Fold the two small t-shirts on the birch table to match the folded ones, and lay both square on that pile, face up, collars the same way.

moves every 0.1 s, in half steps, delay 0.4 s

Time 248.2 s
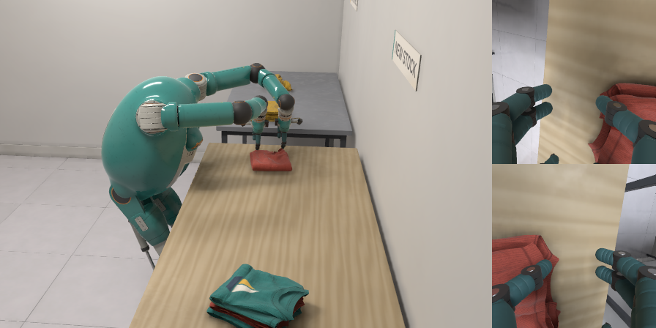C523 R515724844498592540497460592050t500465645i512533647m488533647e496659749 L545723845498592540504540408050t500534645i512467646m488467646e514654888

R500478510 L500478508
R502474508 L499474506
R499474504 L499474506
R499474502 L501474504
R500474502 L500474502
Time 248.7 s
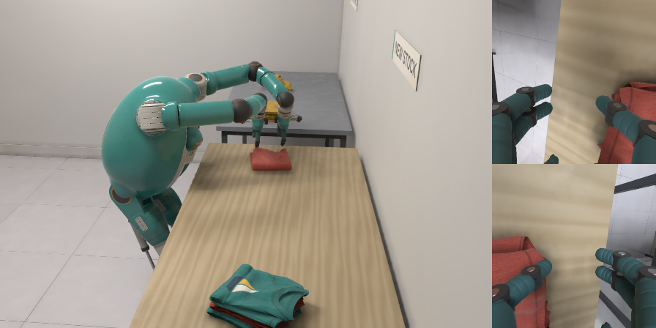C523 R515720848498592540497460591051t500465645i512533647m488533647e495657754 L545720849498592540504540408050t500534645i512467646m488467646e512652892

R500484502 L500484500
L500494500
R500500500
L500500500
hold
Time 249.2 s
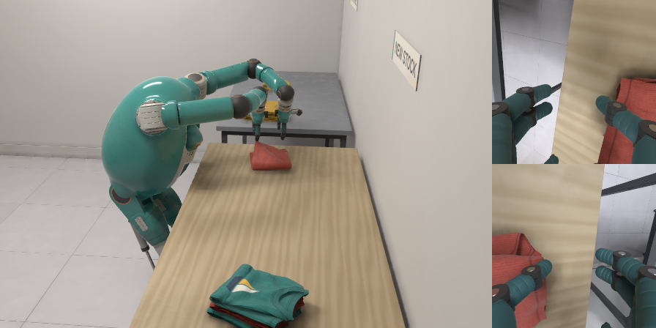C523 R514714849498592540497460591051t500465645i512533647m488533647e495654754 L545714850498592540504540408050t500534645i512467646m488467646e511649893

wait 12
R502496491t500501500i500499500m500499500 L500496490t500499500
R502492481t500504499i500496499m500497499 L501492479t500496500i500503500m500503500
R501488471t500501500i500499500m500499500 L504488472t500500501i500500501m500500501
R502488467 L503488468t500497500i500503500m500503500
R501492463 L501492463t500501500i500501500m500500501e515484470
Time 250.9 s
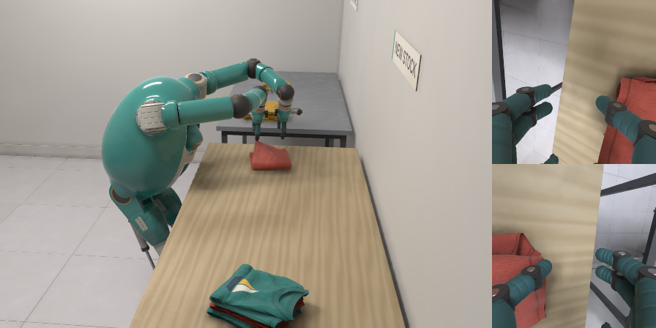C523 R514714849498592540497460591051t500465645i512533647m488533647e495654754 L545713850498592540504540409050t500534645i512467646m488467646e511649893

R500494459498500500500 L500494459498500499500i500501500m500500499e515480468
R501496452494500499500 L501496452492500500500i500499500m500499500e512490474
R500500449487500499500 L498500449488500501500e511500479
R499500447485500499500 L499502447487500499500e510502481
R499502445485500499500 L499504445485500499500e511500477
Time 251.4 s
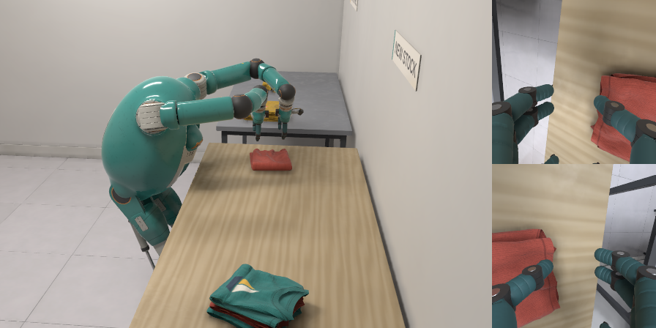C523 R515711840498592540497460591048t500467645i512532647m488532647e496652746 L545711841499592540504540408047t500532646i512469647m488468647e514648887

R498502443485500499500 L497504443485500499500e511504477
R498504441484500500500 L497504443485500499500
R500502442484500500500 L498504443483500498500
R499504445485500499500 L499508445485500499500
R499506447490500500500 L499508447490500500500
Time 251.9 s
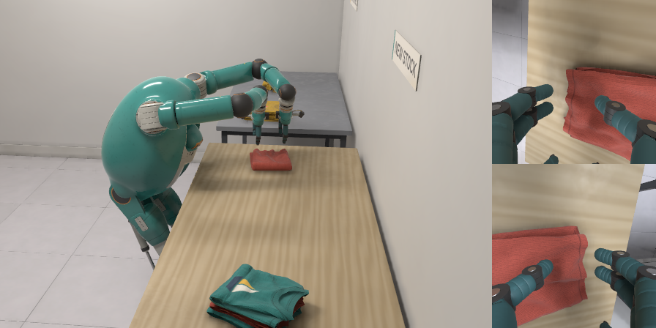C523 R515711826499595530497470595048t500467645i512532647m488532647e497648737 L545711827499596529504529405048t500533646i512468647m488468647e517647880

R502508448 L500510449494500499500
R502512450498500500500 L501512452
R501514454 L502514456
R501514463 L503514462
R502514467 L504512466
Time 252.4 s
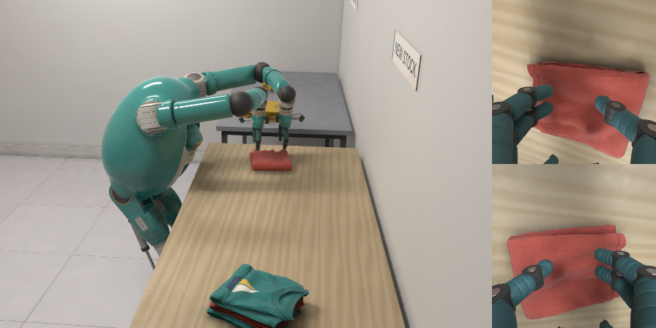C523 R515713809499598518497482598048t500467645i512532647m488532647e496644727 L544713810499598518504518402048t500533646i512468647m488468647e521650871

R502512473 L502512473
R501510477 L501510477
R499506488 L501506487
hold
R500500500
